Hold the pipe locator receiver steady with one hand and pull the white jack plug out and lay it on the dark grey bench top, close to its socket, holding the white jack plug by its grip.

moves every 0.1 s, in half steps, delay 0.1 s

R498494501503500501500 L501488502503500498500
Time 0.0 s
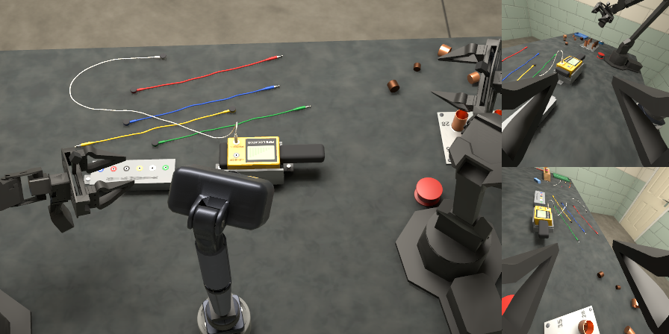C557 R576777481412533535525469592066 L430784437594518530534476409066

R488496500502500499500 L504492507503502501500
R471500499498498497496 L510496513502502503500
R440506496493498492500 L521502527503506510500
R406510491490496487496 L535510542503510517500
R378514487488496484500 L545516552504512523500
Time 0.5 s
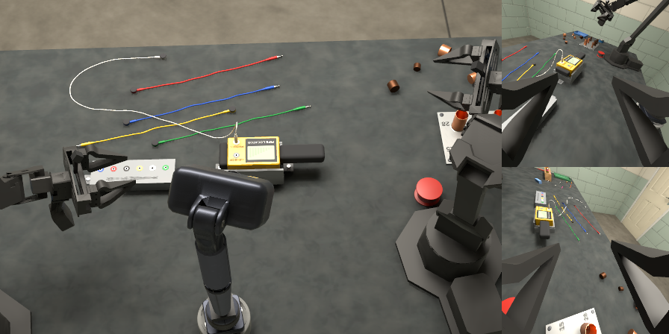C557 R571778481413536533524473593059 L432785438594521528533477408066

R361518483488494484497 L548522557506514526500
R355518480490494483500 L550524556508516528500
R352518479490494483497 L550526556508518528500
R352518479490494483500 L553526557508518528500
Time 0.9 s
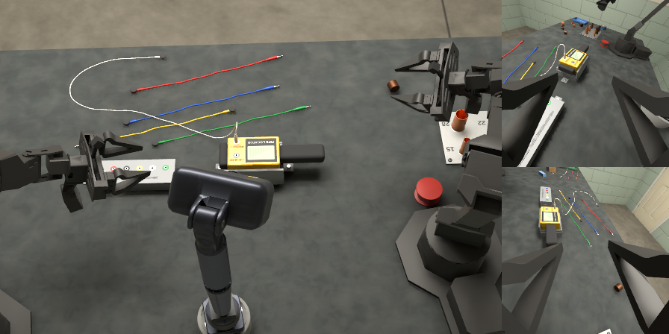C557 R551783479416547526519481596053 L439789446592534521528483406066

R352520479489494481497 L554526559508518528500
R355522480490494483500 L553528557508518528500
R356522486490494483497 L550528556509518527500
R357528490490494483500 L550530556509518527500
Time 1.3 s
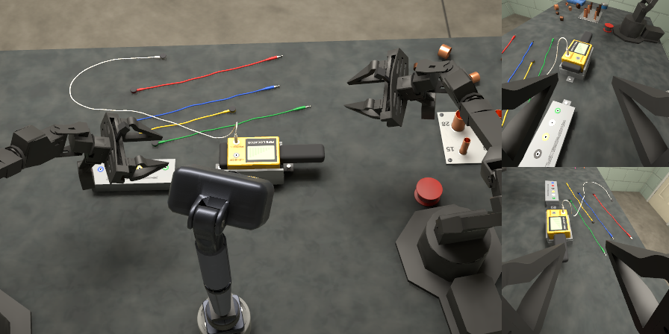C557 R530787476420557520516488598047 L446795454587548513521488403066

R354534490489494481497 L553530554509518527500
R354538490490496480500 L555532549509520527500
R351540489491496482500 L554534544509522527500
R359540491492496484500 L551536539510522524500
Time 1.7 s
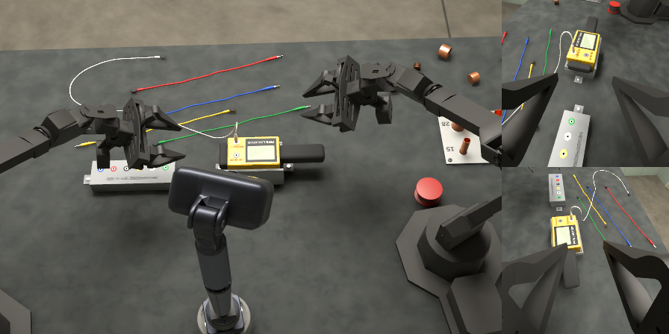C557 R508794474427567513513495599043 L454802462579560507513494401066

R370542494492496484497 L549538531509520523500
R396538497495496487500 L541532522509516518500
R423532500498498489500 L534520514508512514500
R450520502501498495500 L526506508507508508500
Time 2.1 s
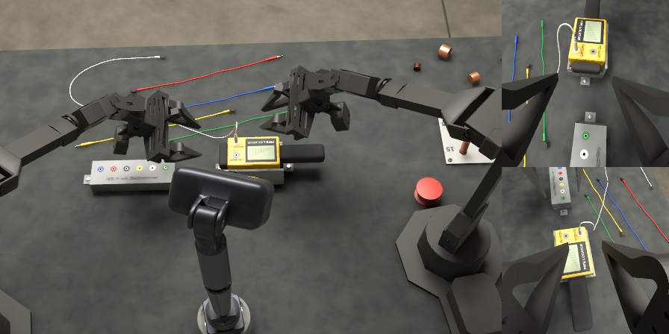C557 R490802472434574508511500599040 L460810467571570501504498400066

R470506504
hold
hold
R488490507502500503496 L508486505
